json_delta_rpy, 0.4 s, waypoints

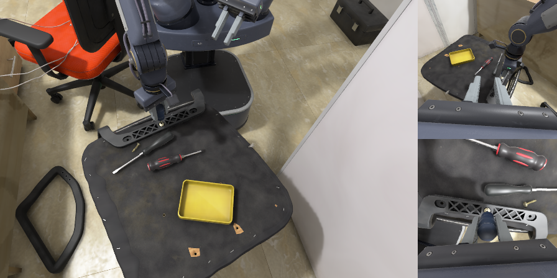R 450 -273 625, 0 0 -100, 50 -87 0, 30. L 399 -77 836, 56 -59 -57, -73 -69 0, 26. Camera 943 -277 1275, -48 17 -86, 25 97 6

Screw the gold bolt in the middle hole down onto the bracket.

{"right": {"position": {"x": -0.3, "y": -0.3, "z": -2.8}, "rotation": {"roll": -0.1, "pitch": 0.0, "yaw": -53.2}, "grip": 0.00}, "left": {"position": {"x": 0.1, "y": 0.0, "z": 0.0}, "rotation": {"roll": -0.1, "pitch": -0.1, "yaw": -0.1}}}
